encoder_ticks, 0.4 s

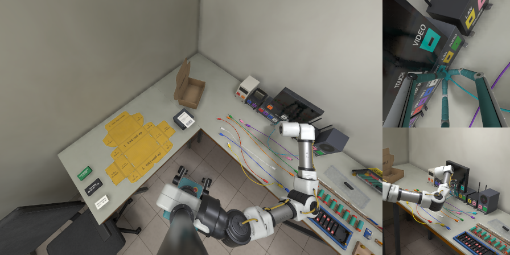R joints 71 56 -49 85 -131 77 41, 767 -418 46, 56 -21 -81, -75 28 -59, 10, tips 0 -7 196, 14 4 198, -13 3 198. Torso joints 231. Base. Camera 164 15 928, 34 16 -93, 42 -91 -1
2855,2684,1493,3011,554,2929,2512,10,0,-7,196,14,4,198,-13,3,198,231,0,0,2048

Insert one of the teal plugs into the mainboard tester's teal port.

2859,2674,1494,2982,552,2910,2488,0,0,-2,194,-9,-5,189,10,-6,189,231,0,0,2048
